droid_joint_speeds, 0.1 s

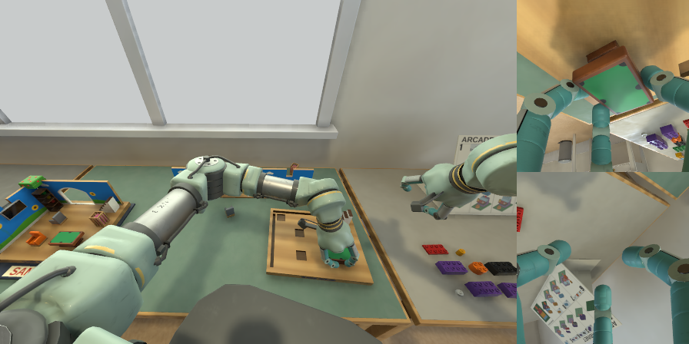R joints 105 54 -99 115 90 -88 76, 580 -281 229, 59 -4 -80, 78 28 56, 49, tips 0 -41 146, 25 15 147, -24 14 147. L joints 78 10 -92 99 -122 77 78, 430 -118 57, -2 -39 -92, 98 17 -10, 40, tips 0 46 147, 16 -11 150, -15 -11 151. Torso joints 303. Base. Camera 108 24 589, 74 24 -63, 31 -95 0

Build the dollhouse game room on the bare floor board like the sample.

[0.00, 0.00, 0.00, 0.00, 0.00, 0.00, 0.00, 0.66, 0.000, 0.000, 0.000, 0.000, 0.000, 0.000, 0.000, 0.000, 0.000, -0.01, 0.00, 0.00, -0.01, -0.01, -0.01, 0.00, 0.82, 0.000, 0.000, 0.000, 0.000, 0.000, 0.000, 0.000, 0.000, 0.000, 0.000, 0.000, 0.000, 0.00]
